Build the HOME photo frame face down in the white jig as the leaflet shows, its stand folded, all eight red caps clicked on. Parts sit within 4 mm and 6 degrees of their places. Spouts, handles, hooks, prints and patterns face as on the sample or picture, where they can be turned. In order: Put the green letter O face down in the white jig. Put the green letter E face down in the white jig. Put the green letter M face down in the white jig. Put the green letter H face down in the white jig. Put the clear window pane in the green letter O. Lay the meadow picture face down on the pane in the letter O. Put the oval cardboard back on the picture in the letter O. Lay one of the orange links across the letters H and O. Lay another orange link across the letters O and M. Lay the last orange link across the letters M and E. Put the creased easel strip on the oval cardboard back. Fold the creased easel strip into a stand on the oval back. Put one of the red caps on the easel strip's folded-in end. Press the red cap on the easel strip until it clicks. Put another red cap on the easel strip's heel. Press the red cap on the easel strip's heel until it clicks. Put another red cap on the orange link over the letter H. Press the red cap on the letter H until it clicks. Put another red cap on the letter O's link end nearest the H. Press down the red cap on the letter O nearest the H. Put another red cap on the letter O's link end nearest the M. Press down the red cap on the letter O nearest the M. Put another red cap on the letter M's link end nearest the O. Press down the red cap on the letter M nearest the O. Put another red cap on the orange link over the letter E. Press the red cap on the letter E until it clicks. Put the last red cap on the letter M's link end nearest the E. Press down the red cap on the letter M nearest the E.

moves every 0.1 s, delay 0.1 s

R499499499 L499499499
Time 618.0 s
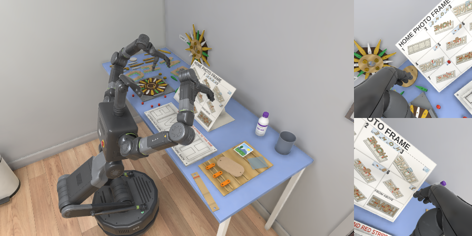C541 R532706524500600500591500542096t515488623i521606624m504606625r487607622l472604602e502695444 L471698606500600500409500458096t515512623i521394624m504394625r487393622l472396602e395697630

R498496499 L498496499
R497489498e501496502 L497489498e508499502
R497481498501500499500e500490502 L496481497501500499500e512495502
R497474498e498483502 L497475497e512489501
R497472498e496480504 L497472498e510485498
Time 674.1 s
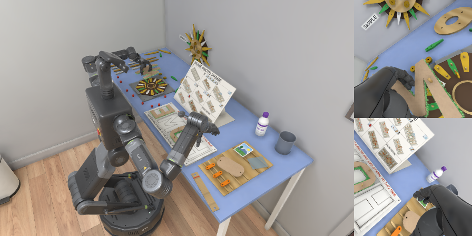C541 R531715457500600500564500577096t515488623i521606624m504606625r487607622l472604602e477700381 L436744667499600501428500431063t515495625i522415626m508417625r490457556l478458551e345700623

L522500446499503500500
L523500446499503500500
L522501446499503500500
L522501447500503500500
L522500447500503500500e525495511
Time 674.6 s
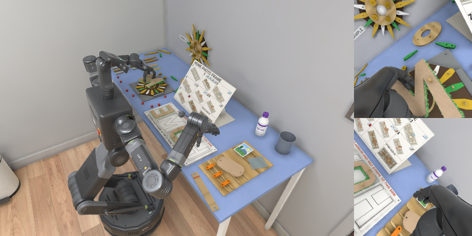C541 R532715457500600500564500577096t515488623i521606624m504606625r487607622l472604602e477700381 L446744640500600500424500434063t515495625i522415626m508417625r490457556l478458551e348700624

L522499447499503500500e531492512
L522499447499503500500e535491511
L521501447500503500500e540492511
L521500447500503500500
L521500447499503500500
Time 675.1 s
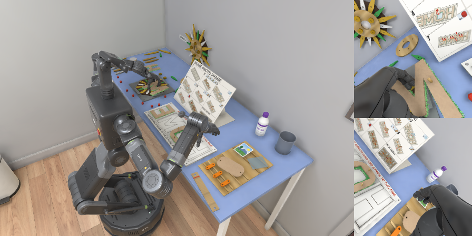C541 R532715457500600500564500577096t515488623i521606624m504606625r487607622l472604602e477700381 L457744613500600500421500438063t515495625i522415626m508417625r490457556l478458551e364697629

L522500447499503500500
L522500447
L521500447500503500500e566491494
L521500447500503500500e567491489
L521500447500503500500e567490483
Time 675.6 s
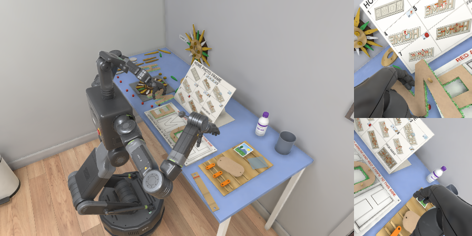C541 R532715457500600500564500577096t515488623i521606624m504606625r487607622l472604602e477700381 L467744586500600500419500442063t515495625i522415626m508417625r490457556l478458551e394693631

L521500447499503500500
L521498447499503500500
L519501448499503500500
L519501450500503500500
L518502453e548499464
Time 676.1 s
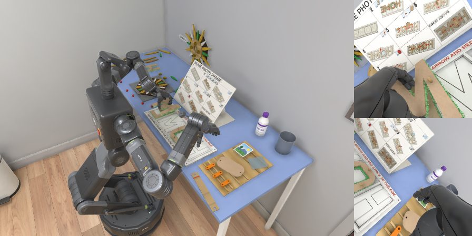C541 R532715456500600500564500577096t515488623i521606624m504606625r487607622l472604602e477700381 L478745559499600500416499446063t515495625i522415626m508417625r490457556l478458551e426691619

L516505459500502499500e540499464
L513509467500502499500
L507514480
L502518492
L500513499
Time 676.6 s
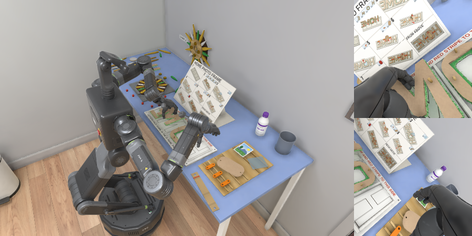C541 R532715456500600500564500577096t515488623i521606624m504606625r487607622l472604602e477700381 L485749540500600500414500449063t515495625i522415626m508417625r490457556l478458551e444692604

hold
hold
hold
hold
hold
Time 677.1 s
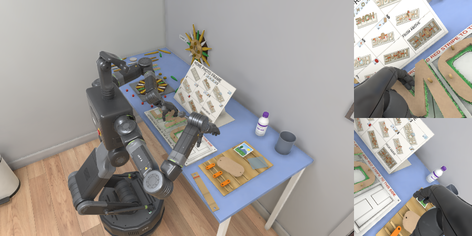C541 R532715457500600500564500577096t515488623i521606624m504606625r487607622l472604602e477700381 L486752539500600500414500449063t515495625i522415626m508417625r490457556l478458551e445694603

L498499502
hold
hold
hold
L498510500497501498500
L497520500494502496500
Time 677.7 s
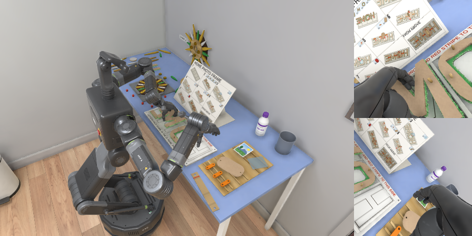C541 R532715457500600500564500577096t515488623i521606624m504606625r487607622l472604602e477700381 L485752540500600500414500449063t515495625i522415626m508417625r490457556l478458551e445694603

L497521500
L499512501
L499505500
L499503500
hold
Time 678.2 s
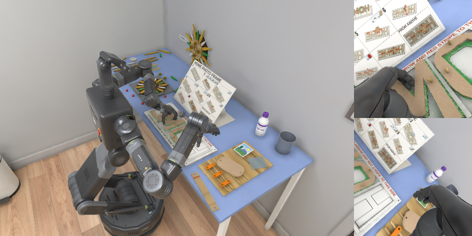C541 R532715457500600500564500577096t515488623i521606624m504606625r487607622l472604602e477700381 L485759539503600495413500450063t515495625i522415626m508417625r490457556l478458551e443700606

hold
hold
Lt500487500i501505500m498506499r500500501l500500501
Lt500495500i501499500m498498500r500501504
Lt500504500i502492500m499490500r500502508l501502505
Lt500507500i502490500m499488501r500501506l501502508
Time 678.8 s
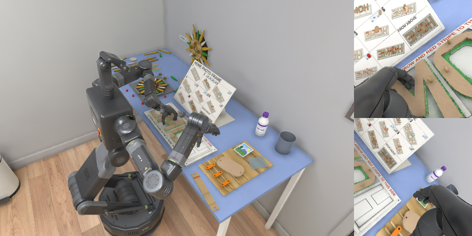C541 R532715457500600500564500577096t515488623i521606624m504606625r487607622l472604602e477700381 L485760539503600495413500450066t515495625i522413626m507415625r490458558l478459552e443701606

Lt500508499i502491499m499489500r500500503
Lt500504500i501494500m498493500r500500502
Lt500501500i501498500m499498500r500500502
Li500501500m500501500
L499497501r500501501
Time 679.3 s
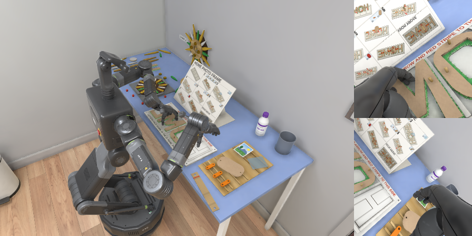C541 R532715457500600500564500577096t515488623i521606624m504606625r487607622l472604602e477700381 L485760539503600495413500450084t515502625i524403625m506402625r490459565l478461559e443701606

L499490501r500501501e500491500
L500482501m500501500e500486499
L500476500e500484499
L499474500e499484500
L499475501
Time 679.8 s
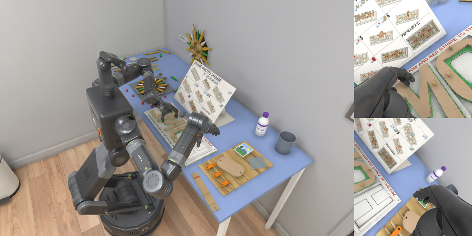C541 R532715457500600500564500577096t515488623i521606624m504606625r487607622l472604602e477700381 L485753539503600495413500450083t515502625i524404625m506404625r490460566l478461559e443696606

L500481501
L500491501
hold
L499500501
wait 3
B501504500
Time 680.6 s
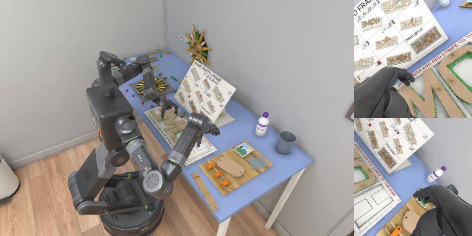C541 R532715457500600500564500577096t515488623i521606624m504606625r487607622l472604602e477700381 L485747539503600495413500450083t515502625i524404625m506404625r490460566l478461559e442692606

B505514500
B511529500
B517542500
B520552501
B521555501
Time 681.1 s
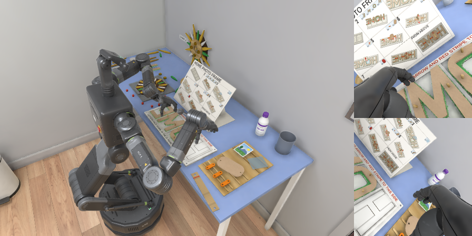C541 R530716466500600500564500577096t515488623i521606624m504606625r487607622l472604602e476700391 L483746549504600496413501450083t515502625i524404625m506404625r490460566l478461559e439692617

B519553501
B517545500
B512533500
B507517500
hold
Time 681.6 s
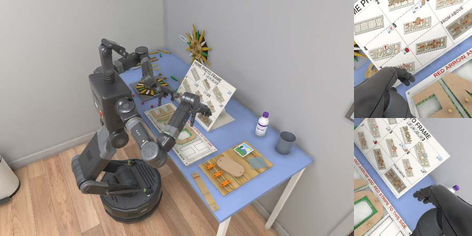C541 R526715495500600499564501577096t515488623i521606624m504606625r487607622l472604602e471700417 L478747577504600494413500450083t515502625i524404625m506404625r490460566l478461559e436692642

hold
hold
hold
hold
hold
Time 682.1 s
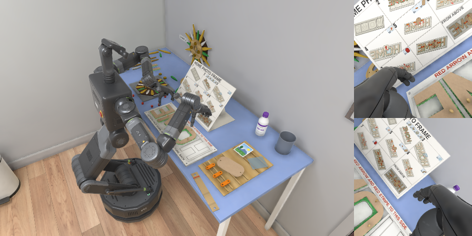C541 R526716494500600500564500577096t515488623i521606624m504606625r487607622l472604602e471700418 L479747576503600495413501450083t515502625i524404625m506404625r490460566l478461559e435692644

hold
hold
hold
hold
L496499512t500498500i500504500m500503500
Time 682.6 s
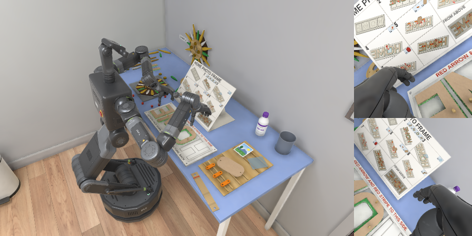C541 R526715495500600500564500577096t515488623i521606624m504606625r487607622l472604602e471700419 L478747577503600495413500450083t515502625i524404625m506404625r490460566l478461559e435692644

L493500524t500492500i500510500m500509500
L490500536500501500500t500489500i500513500m500512500
L488500541t500490500i500513500m500512500
L487499548t500490500i500512500m500512500e452498532
L486500553501501500500t500491500i500505500m500505500
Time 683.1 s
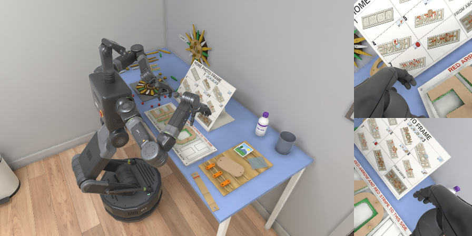C541 R526715495500600500564500577096t515488623i521606624m504606625r487607622l472604602e471700419 L475747589503600495413500451059t515492625i524418625m506416625r490460566l478461559e424693654

L485500556t500492500i500504500m500505500
L485500555501501501500t500499500
L485500556t500495499i499506500m500506499r500500498l501500499
L485500556501501501500t500499500i500501500m500501500r500500501l501500500
L485500557t500493499i500503500m500503499r500500499l501500500e437503509
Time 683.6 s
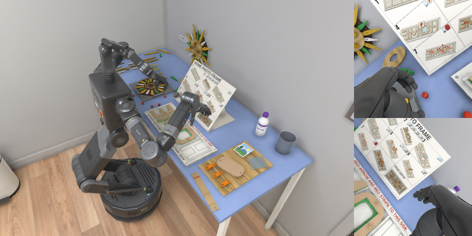C541 R526715495500600500564500577096t515488623i521606624m504606625r487607622l472604602e471700419 L468747616502600496412500452041t515482625i524426625m506426625r490460565l478461559e394695667

L485500557500501500500t499500500i500498500m500499500r500500501e441502503
L485500557500501500500t500501500i500498500
L485500557501501500500
L485500556501501500500
L486500556501501500500
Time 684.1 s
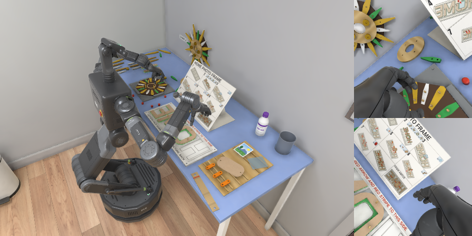C541 R526715495500600500564500577096t515488623i521606624m504606625r487607622l472604602e471700419 L461747645502600497411500454039t515480624i524426625m506426625r490460566l479461559e366697669

L486500556501501500500
L485500557501501501500
L485500557501502501500
L486500555
L486500556501501500500
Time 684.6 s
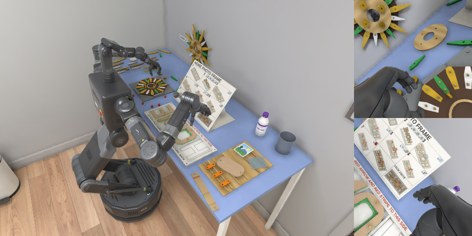C541 R526715495500600500564500577096t515488623i521606624m504606625r487607622l472604602e471700419 L453748673501600498410500456040t515481624i524426625m506426625r490460566l479461559e352699666

L486501556501501500500
L485501556
L485500555501501500500
L487500553501501500500
L488500550501501501500e511497504
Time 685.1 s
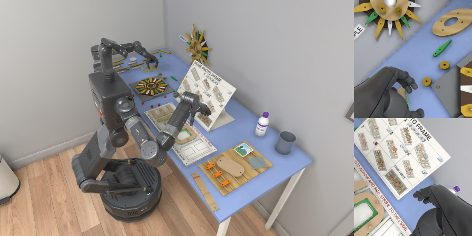C541 R526715495500600500564500577096t515488623i521606624m504606625r487607622l472604602e471700419 L446748701501600498409500458040t515481624i524426625m506426625r490460566l479461559e350700665

L489500544501501501500e513496504
L490499539
L492500530501501500500
L494499524
L497499514
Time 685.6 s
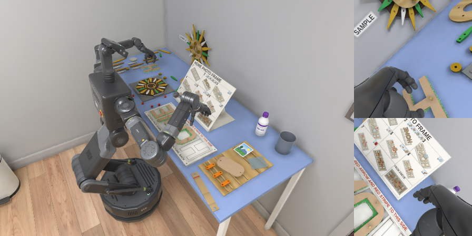C541 R526715495500600500564500577096t515488623i521606624m504606625r487607622l472604602e471700419 L440748722500600499409500459040t515481624i524426625m506426625r490460566l479461559e357699667

hold
hold
hold
hold
hold
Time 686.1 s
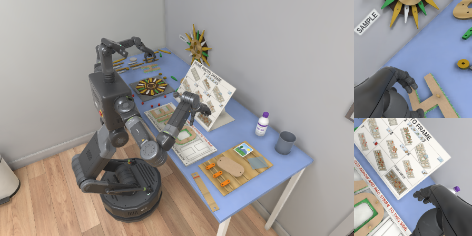C541 R526715495500600500564500577096t515488623i521606624m504606625r487607622l472604602e471700419 L439748726500600499409500459040t515481624i524426625m506426625r490460566l479461559e358699668

L501500499
hold
hold
hold
L500510499
L500522499501500501500
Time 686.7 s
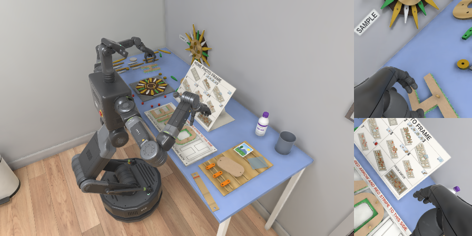C541 R526715495500600500564500577096t515488623i521606624m504606625r487607622l472604602e471700419 L440748726500600499409500459040t515481624i524426625m506426625r490460566l479461559e358699668

L500530499
L500528500
L500523500
L500517500
L500509499
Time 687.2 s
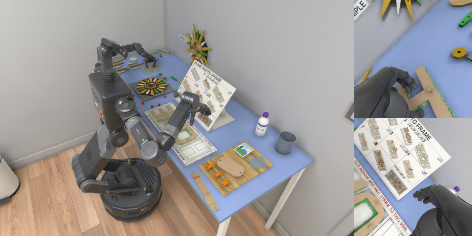C541 R526715495500600500564500577096t515488623i521606624m504606625r487607622l472604602e471700419 L439762726499600500409500459040t515481624i524426625m506426625r490460566l479461559e359702668

hold
hold
hold
Lt500497500i500503500m500502500
Lt500491500i500508500m500508500
Lt500488500i500512500m500511500
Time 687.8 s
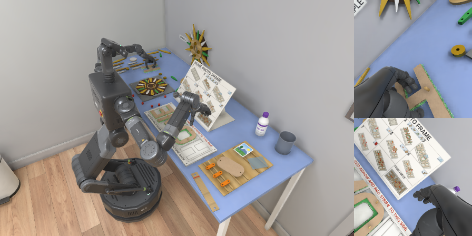C541 R526715495500600500564500577096t515488623i521606624m504606625r487607622l472604602e471700419 L439763726500600500409500459037t515479624i524427625m506427625r490460566l479461559e359703668

Lt500489500i500511500m500511500
Lt500497499i500501499m500501499
Lt501490497i499502498m500502498r500500498l500500498
Lt502483494i499505497m500504497r500500497
Li499507498m500506497r500500497l500500497
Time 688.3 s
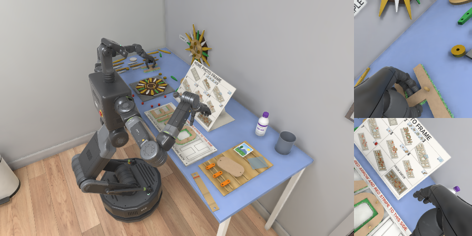C541 R526715495500600500564500577096t515488623i521606624m504606625r487607622l472604602e471700419 L439763726500600500409500459023t515471624i524434625m506434625r490460565l479460558e359703668

Li499509498m500508497r500500497
L501499500t501486496r500500497l501499498
L501498500m499508498r500500497l501499498
L501493500r500499497l500499498
L500485500
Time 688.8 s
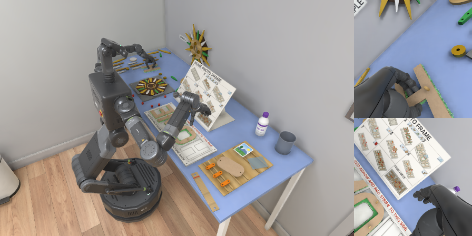C541 R526715495500600500564500577096t515488623i521606624m504606625r487607622l472604602e471700419 L439763726500600500409500459022t515471624i524434625m506434625r490460560l479460554e359703668

L500477500r500499497l500500498
L500473500
L501471500r500499498l500499498
L500471500
L501474500e500491500
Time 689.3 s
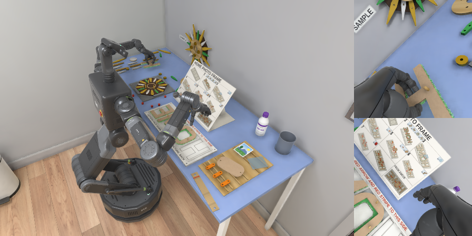C541 R526715495500600500564500577096t515488623i521606624m504606625r487607622l472604602e471700419 L439751726500600500409500459022t515471624i524434625m506434625r490459557l478459552e358701668

L500480500r500498499
L501488500
hold
hold
hold
hold
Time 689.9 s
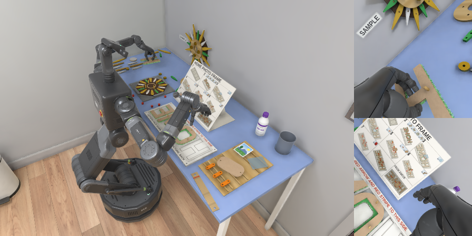C541 R526715495500600500564500577096t515488623i521606624m504606625r487607622l472604602e471700419 L440745726500600500409500459022t515471624i524434625m506434625r490457556l478458551e358698668

B500495500
B500487500
B500477500
L502496496500500500500 B500467500
B501458500
